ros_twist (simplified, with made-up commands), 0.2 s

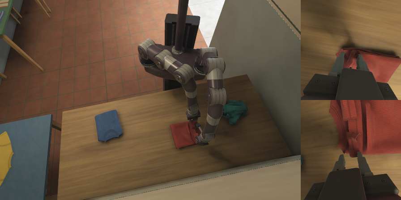R 331 205 860, 6 18 -98, 41 -90 -14, 37. L 484 273 860, -2 -1 -100, 41 -91 0, 37. Base. Camera 781 56 2073, -41 -16 -90, -22 97 -7

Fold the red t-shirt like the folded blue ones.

right_twist: {linear: {x: -0.015, y: 0.036, z: 0.024}, angular: {x: 0.02, y: -0.02, z: 0.00}}
right_gripper: {position: 0.040}
left_twist: {linear: {x: -0.017, y: 0.034, z: 0.031}, angular: {x: -0.02, y: -0.01, z: 0.00}}
left_gripper: {position: 0.040}
cmd_vel: {linear: {x: 0.000, y: 0.000}, angular: {z: 0.00}}
